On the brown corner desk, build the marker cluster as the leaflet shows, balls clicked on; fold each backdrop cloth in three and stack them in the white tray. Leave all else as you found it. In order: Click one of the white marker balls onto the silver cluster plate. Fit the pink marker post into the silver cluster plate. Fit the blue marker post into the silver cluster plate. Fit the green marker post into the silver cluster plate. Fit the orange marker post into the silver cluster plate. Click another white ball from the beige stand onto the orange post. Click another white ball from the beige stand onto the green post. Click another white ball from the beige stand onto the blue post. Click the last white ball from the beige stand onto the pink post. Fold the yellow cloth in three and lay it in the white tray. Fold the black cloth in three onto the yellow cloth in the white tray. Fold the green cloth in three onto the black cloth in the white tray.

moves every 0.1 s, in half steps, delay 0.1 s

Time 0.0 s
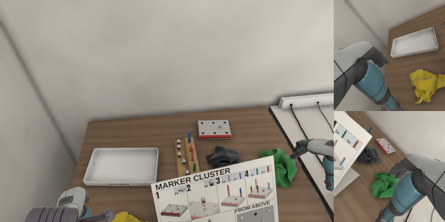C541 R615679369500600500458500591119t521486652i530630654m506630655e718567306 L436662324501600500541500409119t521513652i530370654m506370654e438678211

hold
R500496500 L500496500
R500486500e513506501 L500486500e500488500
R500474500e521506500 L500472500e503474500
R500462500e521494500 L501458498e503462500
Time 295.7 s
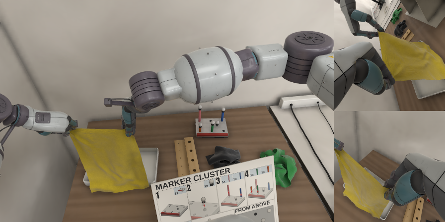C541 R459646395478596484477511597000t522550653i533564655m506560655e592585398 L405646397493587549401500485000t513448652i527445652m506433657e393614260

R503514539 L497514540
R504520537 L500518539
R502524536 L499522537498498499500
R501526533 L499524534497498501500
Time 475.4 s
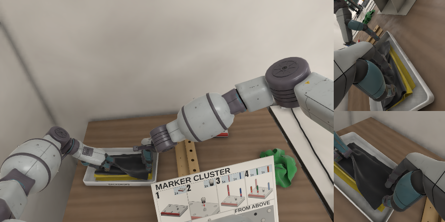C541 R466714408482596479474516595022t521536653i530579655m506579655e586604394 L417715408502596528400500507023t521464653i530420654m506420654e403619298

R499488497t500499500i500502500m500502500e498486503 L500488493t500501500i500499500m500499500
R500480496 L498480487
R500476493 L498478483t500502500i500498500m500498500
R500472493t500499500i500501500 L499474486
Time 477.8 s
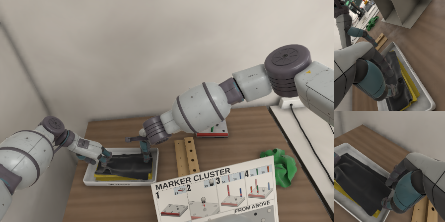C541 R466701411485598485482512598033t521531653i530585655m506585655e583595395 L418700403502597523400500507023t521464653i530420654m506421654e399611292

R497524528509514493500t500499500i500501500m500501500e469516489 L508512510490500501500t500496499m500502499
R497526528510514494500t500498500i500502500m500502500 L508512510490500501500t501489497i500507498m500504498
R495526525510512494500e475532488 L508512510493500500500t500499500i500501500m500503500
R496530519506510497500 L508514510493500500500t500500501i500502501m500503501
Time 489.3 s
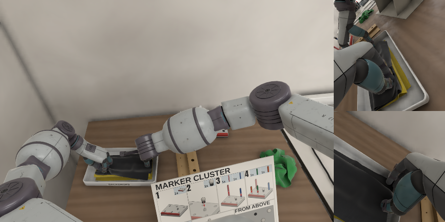C541 R465721421495600500497500600044t521526653i530590654m506590654e574619387 L416720409500600507400500507000t519447652i527435655m505439653e411621312

hold
hold
hold
hold
hold
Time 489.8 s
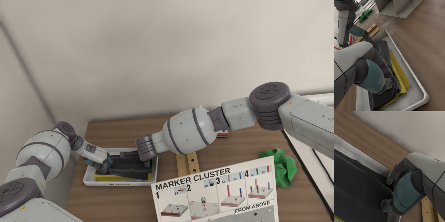C541 R465721421495600500497500600044t521526653i530590654m506590654e574620387 L417721409500600507400500507000t519447652i527435655m505439653e411622312

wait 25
L500502500
R500502500t500502500i500499500m500498500 L500504500
R501502498t500503500m500499500 L500506500
Rt501509499i500496500m500498500
R501500498t500502500i500498500m500498500 L498502499
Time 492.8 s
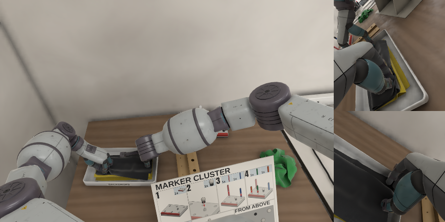C541 R465722420495600500497500600040t521528653i530589654m506589654e574620387 L416721409500600507400500507000t519447652i527435655m505439653e411622312

R499500497t500503500i500496500m500495500 L496502500
Rt500502500i500496500m500495500 L496502500
R499500497t500503500i500496500m500495500 L496500500
R501500498t500503500i500496500m500495500 L496500500
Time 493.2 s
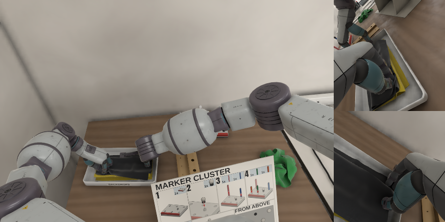C541 R465722420495600500497500600031t522533653i530584654m506584654e574620387 L416722409500600507400500508000t519447652i527435655m505439653e412623313

R501500498t500503500i500496500m500495500 L494500499
R499500497t500503500i500496500m500495500 L496500500
R499500497t500503500i500496500m500495500 L495500501
R499500497t499503500i500496500m500495500 L495500501
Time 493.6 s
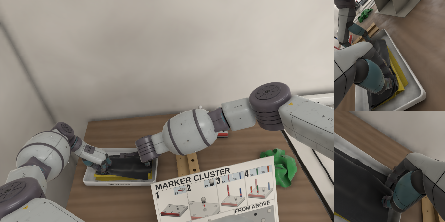C541 R465722419495600500497500600023t522536653i530580654m506578654e575620387 L415722408500600507400500507000t519447652i527435655m505439653e412623313

Rt499504500i500496500m500495500 L496500500
R501500498i500496500m500496500 L496500500
Rt500504500i500496500m500495500 L496500500
R499500497t500504500i500495500m500495500 L495500501
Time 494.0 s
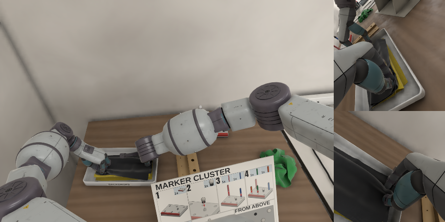C541 R465722419495600500497500600014t521540653i530575654m506573654e575620387 L414722409500600507400500507000t519447652i527435655m505439653e412623313

Rt500504500i500495500m500495500 L495500501
Rt500504500i500495500m500495500
Rt500504500i500495500m500495500
Rt500504500i500494500m500494500
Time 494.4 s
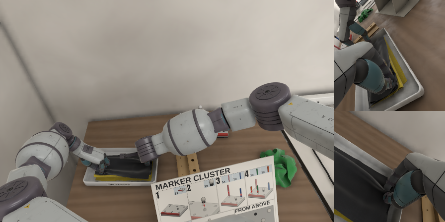C541 R465722419495600500497500600003t521544653i530569655m506566655e575620387 L413722409500600507400500507000t519447652i527435655m505439653e412623314

R501500498t500504500i500494500
Rt500505500i500493499
Rt500506499
Rt500504499m500498499
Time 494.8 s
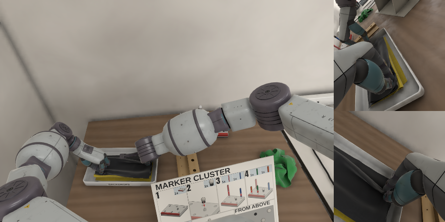C541 R465722418495600500497500600000t521546654i530565656m506562655e575620387 L413722409500600507400500507000t519447652i527435655m505439653e412623314

Rt501512496i499490496m500495497
Rt502521493i498484494m501493496
Rt503526490i498480492m501492496
hold
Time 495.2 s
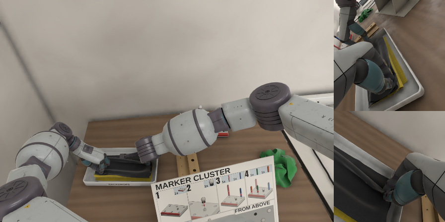C541 R465722418495600500497500600000t521547654i529564655m506560654e575620387 L413722409500600507400500507000t519447652i527435655m505439653e412623314

hold
Rt504526490m501493496
hold
R499496502
R499494502
R501490503
R501490503
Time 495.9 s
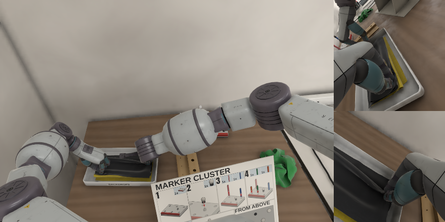C541 R465721419495600500497500600000t520547654i527564655m506559654e575620387 L413722409500600507400500507000t519447652i527435655m505439653e412623314

R500488504
R500490504
R500490507
R499492509
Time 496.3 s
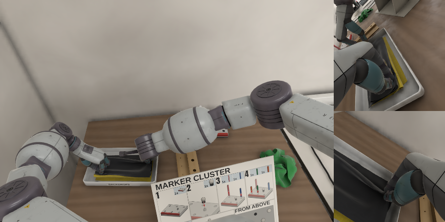C541 R465719419495600500497500600000t520547654i527564655m506559654e575619388 L413722409500600507400500507000t519447652i527435655m505439653e412623314

R499494509
hold
hold
hold
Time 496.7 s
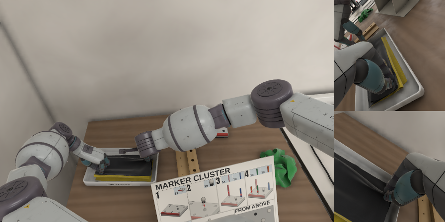C541 R465718421495600500497500600000t520547654i527564655m506559654e576618388 L413722409500600507400500507000t519447652i527435655m505439653e412623314

hold
R501500503
R501500505
R500502507
R500504507e497496501
R501504510e497496501
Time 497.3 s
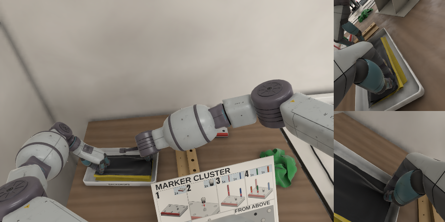C541 R465718422495600500497500600000t520547654i527564655m506559654e576618388 L413722409500600507400500507000t519447652i527435655m505439653e412623314

R501502510e498498499
R500502507
R500502504
hold
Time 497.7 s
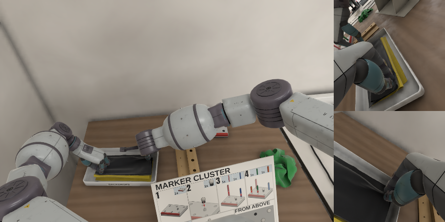C541 R465718424495600500497500600000t520547654i527564655m506559654e575618388 L413721409500600507400500507000t519447652i527435655m505439653e412623314

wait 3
Rt503520493i502487495m500498498
Rt502505497i502501499m500509499
Rt501493499i501508499m500517501
Rt500491499i500517501m500514500
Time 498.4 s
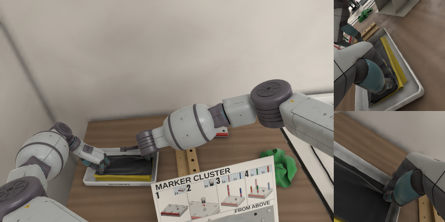C541 R465718424495600500497500600000t521546654i529563655m506560654e575618388 L413722409500600507400500507000t519447652i527435655m505439653e413623314

Rt501490500i500519499m500512501
Rt500494500i501511499
Rt500498500i500502499
Rm500501500
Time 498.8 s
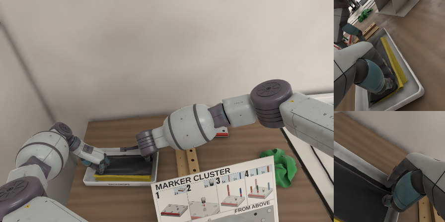C541 R465719424495600500497500600023t521536653i530581654m506579654e575618388 L413722409500600507400500507000t519447652i527435655m505439653e413623314

hold
Rt500501500
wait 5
R500494504 L500494500
R501490510 L500488500e494488499
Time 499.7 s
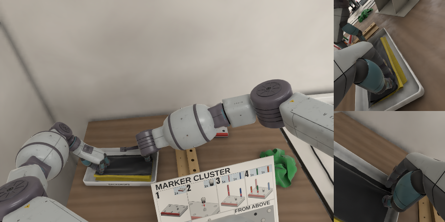C541 R465719424495600500497500600022t521537653i530580654m506580654e575618388 L413722409500600507400500507000t519447652i527435655m505439653e413623314

R501482514 L498478499e490482497
R502478517 L498474499e490484494
R501474519 L497472501e490486494
R502476517 L497474501
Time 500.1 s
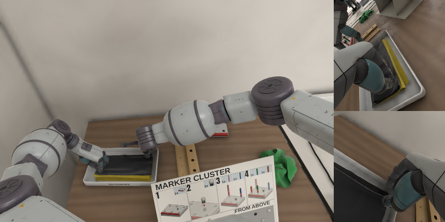C541 R466714427495600500497500600022t521537653i530579654m506580654e576616389 L413717409500600507400499508000t519447652i527435655m505439653e411620313

R502474513 L496472500
R501470510 L495470501t504486496i502511496m501502499
R501468505 L495470501
R504470500e507476509 L496474500t503489496i501509496m501501499
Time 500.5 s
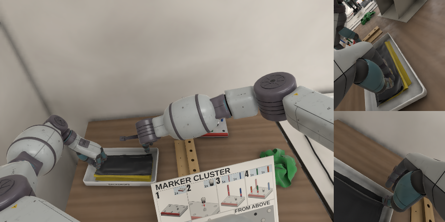C541 R466709430495600500497500600022t521537653i530579654m506580654e577613390 L412711409500600508400499507000t520447653i529435655m505439654e409617311

R504470500 L496472500t502498499i500504498m500499500
R504470500 L496474500t501500499i500502499m500499500
R503476499 L496478500t501500499m500499500
R502482501 L496484500
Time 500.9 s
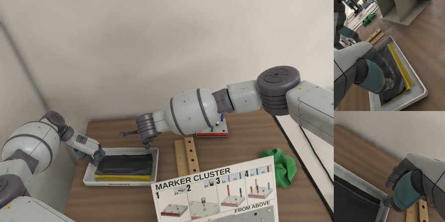C541 R467702430495600500497500600022t521537653i530579654m506580654e579609392 L411706409500600507400500508000t520448652i530435655m506437654e407615310

R502490501
L500498500
hold
hold
R513486501498500499500t500499500
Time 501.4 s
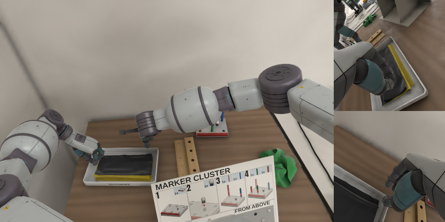C541 R467701430495600500497500600022t521537653i530579654m506580654e580608392 L411704409500600507400500507000t520449652i530435655m506437654e407614309

R531472502496498500500t500498500i500502500m500502500
R552454507494498499500e558462520
R566448506492496498500t500497500i500503500m500503500e568454522
R575444507492496498500e578454521
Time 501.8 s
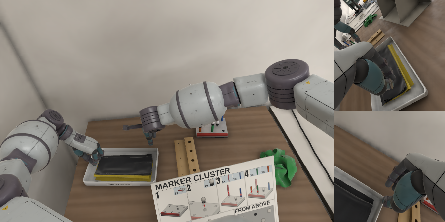C541 R471697430495600498496501600024t521536653i530580654m506581654e586604395 L410704409500600507400500507000t520449652i530435655m506437654e407614309

R579450504489496498500m500502500e583462516 L500500500
R580458505488498497500e585466513
R583464505486496496500t500499500i500501500m500501500e583470509
R587472502486496496500e585476506
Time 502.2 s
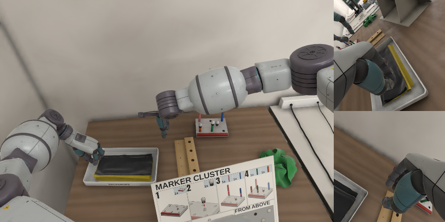C541 R489685431496600492494508600029t521533653i530583654m506583654e603595398 L411704409500600507400500508000t520449652i530435655m506437654e407614309

R591476503486496496500m500501500e588478501
R594484502484496495500t500499500e587482498
R594488502483496497500i500501500e587484493
R595492500483496497500e587486491
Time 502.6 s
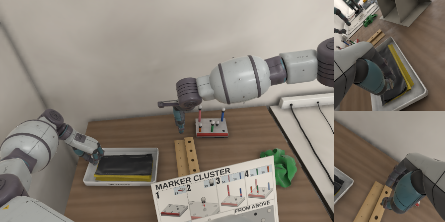C541 R507680431499599483491517598031t521532653i530584654m506584654e621591399 L410704409500600507400500508000t520449652i530435655m506437654e407614309

R597490501486496496500t500499500m500501500e585486485 Li500502500
R598492499486496496500e584488484
R595492500486496496500t501498500i500501500e580488482
R595494500484494495500e577490480
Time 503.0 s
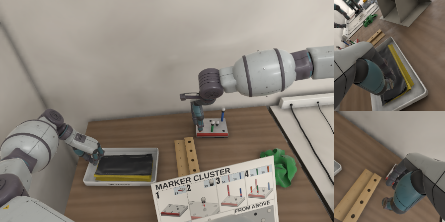C541 R527678431502596474489526596033t521532653i530584654m506585654e639588396 L411704409500600507400500508000t520449652i531435655m506437654e407614309

R594490502484494495500m500501500e574490476
R594492497483496497500e574492474
R593500492485496498500e570496472
R590506488486496496500e566498471
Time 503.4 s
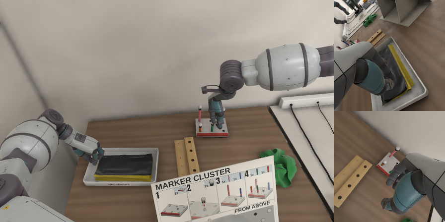C541 R546676430505593464486537592035t522530653i530585654m506586654e655586391 L410704409500600507400500507000t520449652i531435655m506437654e407614309

R583508489488496497500e558500472
R554508490492498498500
hold
hold
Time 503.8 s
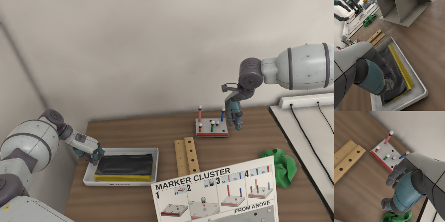C541 R562677428507590457484543589035t522530653i530585654m506586654e667586385 L411704409500600507400500508000t520449652i531435655m506437654e407614310

hold
R497500501498500499500
R500500500
R519506495498498499500
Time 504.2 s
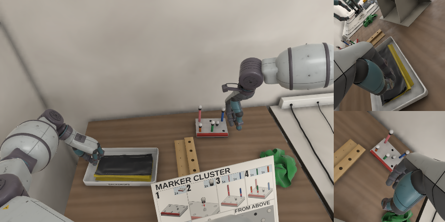C541 R563677427508590456484544588035t522530653i530585654m506586654e667586386 L410704409500600507400500507000t520449652i531435655m506437654e407614309

R551516484494496499500
R577524476489496498500
R586530472488496497500e557506466
R585532469488496497500e555504465
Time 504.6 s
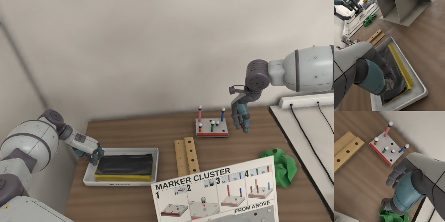C541 R571680424510588453483548586035t522530653i530585654m506586654e673587382 L410704409500600507400500508000t520449652i531435655m506437654e407614310

R582534467488496497500e551508465
R573530471488496497500e545508466
R557522478489496498500
R538516487
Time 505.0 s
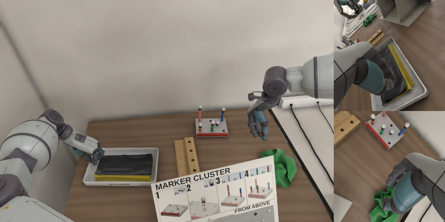C541 R587686419512584447482554582035t522530653i530585654m506586654e684589375 L411704409500600507400500507000t520449652i531435655m506437654e407614309

R516508496
hold
hold
R500500500
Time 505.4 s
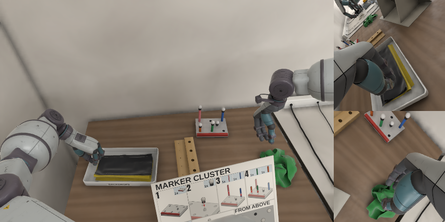C541 R593688416513582444481557580035t522530653i530585654m506586654e687589372 L411704409500600507400500508000t520449652i531435655m506437654e407614309

R503502499500496500500
R506504501500490500500
R512508503500480500500i500501500m500499500
R519510504500472500500t500505500i500498500m500498500
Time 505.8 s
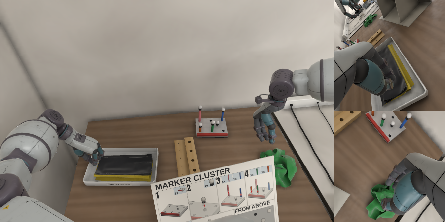C541 R594689416515582445478557579035t522530653i530585654m506586654e687590372 L411704409500600507400500507000t520449652i531435655m506437654e407614309

R521512503500466500500t500500501i500501500m500499500
R521512503500464500500t500505499i500497499m500498499
R521514503498464499500t500499500i500500501m500499500
R521514503498466499500t500502500i500500501e499498502
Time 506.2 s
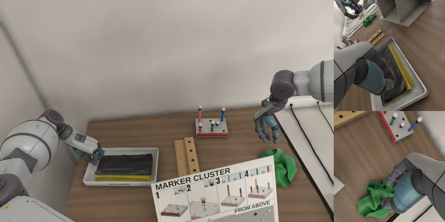C541 R598691417527582450461557572032t522532653i530585654m506585654e687591372 L411704409500600507400500508000t520449652i531435655m506437654e407614309

R521514503500466500500t500505499i500498500m500498500e499496502
R523512504500466500500t500499500i500498500m501500500
R523512504500466500500t500499500m500499500
R523514504500464500500
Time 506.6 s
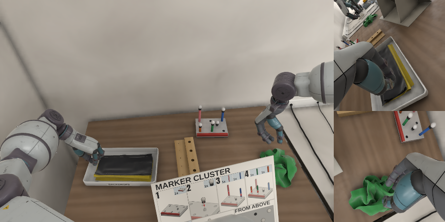C541 R603694418538582457446558562027t522536652i530583654m506583654e688590372 L410704409500600507400500507000t520449652i531435655m506437654e407614309

R521514503500464500500i500499499
R522514502500466500500t500504500i500496499m500499500
R522512502500466500500t500498500i501500500m500501500
R524512503500464500500t500503500i500498500m500499500
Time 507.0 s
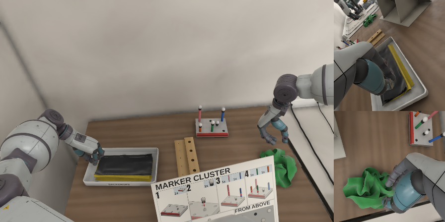C541 R608697419548582469431557544027t522534653i530581654m506582654e689592371 L411704409500600507400500507000t520449652i531435655m506437654e407614309

R518510501500472500500t500499500i500501500
R509506501i500501500m500499500e500496500
hold
R499498502500500500500
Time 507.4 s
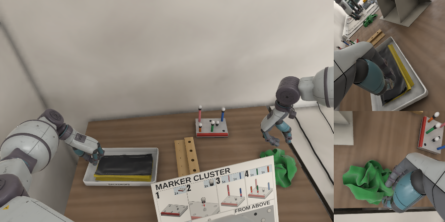C541 R612699420553582479424557531026t522535653i530581654m506582654e690592370 L411704409500600507400500507000t520449652i531435655m506437654e407614309

hold
hold
R509506501500486500500i500501500
R518514501500472500500t500504500i500498500m500499500
